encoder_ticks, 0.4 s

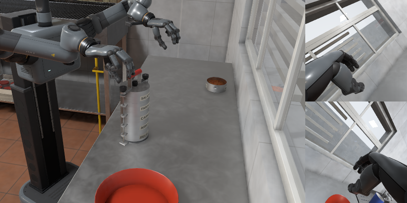R joints 127 87 -122 118 33 -41 94, 673 -219 374, 60 0 -80, 80 0 60, 44, tips 17 17 124, 26 77 124, 6 77 125, -13 40 67. L joints 96 89 -68 112 -120 52 -122, 624 174 375, 58 -5 -82, -81 7 -58, 45, tips 17 -16 123, 26 -77 125, 6 -77 125, -13 -40 66. Torso joints 672. Base. Camera 1217 -935 764, -45 75 -47, 85 53 3
3496,3041,658,3395,2422,1582,3114,44,17,17,124,26,77,124,6,77,125,-13,40,67,3138,3062,1276,3326,684,2638,655,45,17,-16,123,26,-77,125,6,-77,125,-13,-40,66,672,0,0,2048

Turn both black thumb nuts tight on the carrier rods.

done
